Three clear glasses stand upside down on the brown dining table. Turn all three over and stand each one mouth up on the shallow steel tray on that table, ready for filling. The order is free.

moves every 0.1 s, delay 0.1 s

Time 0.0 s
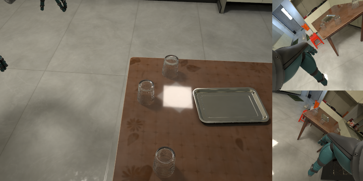C546 R344671449499600500600501494096t515488623i521606624m504606625r487607622e235647431 L387661552500600501400500506096t515512623i521394624m504394625r487393622e309664605

hold
B501500499
B505500497
B511500494
B517500490
B522499487
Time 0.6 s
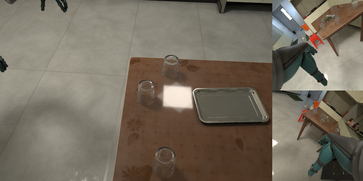C546 R344671448499600500600501493096t515488623i521606624m504606625r487607622e236647431 L389661550500600501400500507096t515512623i521394624m504394625r487393622e312664604

B527499484
B532501481
B537501478
B542501476
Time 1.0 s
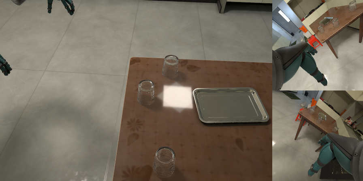C546 R351671443499600500599501488096t515488623i521606624m504606625r487607622e242647431 L401661543500600500401500512096t515512623i521394624m504394625r487393622e326664601

B546502474
B551504471
B555505468
B558506466
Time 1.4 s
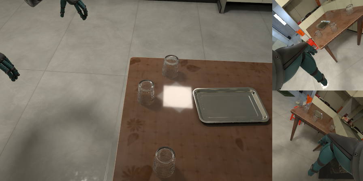C546 R363671435499600500598501480096t515488623i521606624m504606625r487607622e253647432 L420661531500600501402500519096t515512623i521394624m504394625r487393622e350664595

B561509465
B565511464
B567513462
B569515461
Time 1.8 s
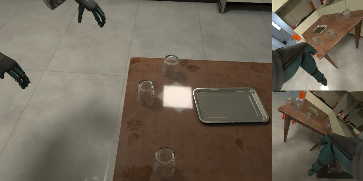C546 R378671426499600501595501470096t515488623i521606624m504606625r487607622e269647434 L445661516500600501405500530096t515512623i521394624m504394625r487393622e382664586

B570517460
B570520459
B570523459
B570525459
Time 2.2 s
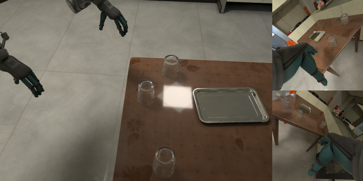C546 R397671416499600501590501457096t515488623i521606624m504606625r487607622e292647440 L476661495500600501409500543096t515512623i521394624m504394625r487393622e428664572

B569527460
B567528460
B564529460
B562531461
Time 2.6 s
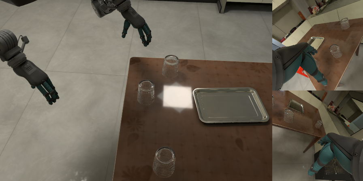C546 R412671409500600501585501448096t515488623i521606624m504606625r487607622e308647444 L499660480500600501415500552096t515512623i521394624m504394625r487393622e455664563

B559532463
B555532464
B552532466
B548531468
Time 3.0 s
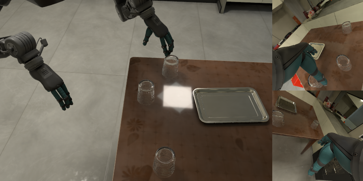C546 R427671404500600501579501438096t515488623i521606624m504606625r487607622e327647451 L522660464500600501421500561096t515512623i521394624m504394625r487393622e487664552

B544530470
B539529472
B535527474
B531524477
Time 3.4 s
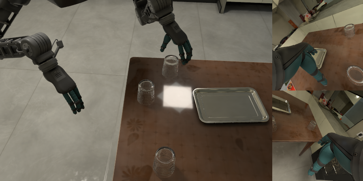C546 R440671401500600501572501431096t515488623i521606624m504606625r487607622e347647458 L540660451500600501428500569096t515512623i521394624m504394625r487393622e517664541

B527522480
B522519483
B518516485
B514513488
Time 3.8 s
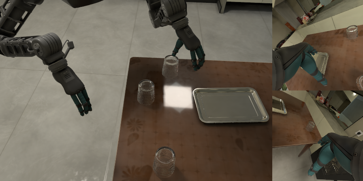C546 R447671400500600501568501427096t515488623i521606624m504606625r487607622e356647462 L549660444500600501432500573096t515512623i521394624m504394625r487393622e530664536

B510509492
B506505495
hold
hold
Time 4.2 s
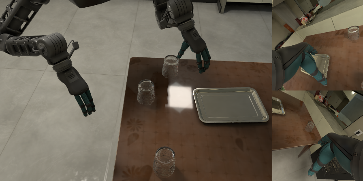C546 R449671399500600501566501425096t515488623i521606624m504606625r487607622e359647463 L553660441500600500434500575096t515512623i521394624m504394625r487393622e535664534

hold
hold
hold
hold
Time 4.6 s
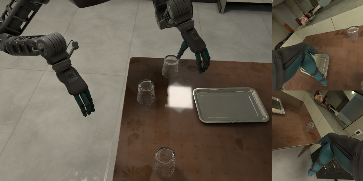C546 R448671399500600501566501425096t515488623i521606624m504606625r487607622e359647463 L552661441500600500434500575096t515512623i521394624m504394625r487393622e534664534

R501500499t500501500i500499500m500499500r500499500
R508501495t500505501i500495501m500495500r500495500
R517503491t500504501i500495501
R530505484500499500500t500504501m500495500r500496500
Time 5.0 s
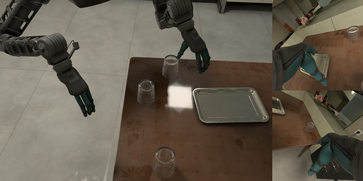C546 R450671398500600501566501425096t515490623i521603625m504605625r488605622e360648461 L552661441500600500434500575096t515512623i521394624m504394625r487393622e534664534

R540506478t500507502i500496501m500500501r500498500
R545507474500498500500t500502500i500499500m500499500
R547507474m500499500
R548508474499498499500e545512471
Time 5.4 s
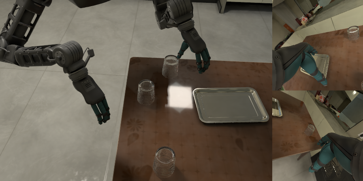C546 R466674390499600501567502426089t515496625i521599626m504602626r488601622e371651445 L552661441500600500434500575096t515512623i521394624m504394625r487393622e535664534

R549508474t500498500
R549508474500498499500
R549508474
R548509474499499499500
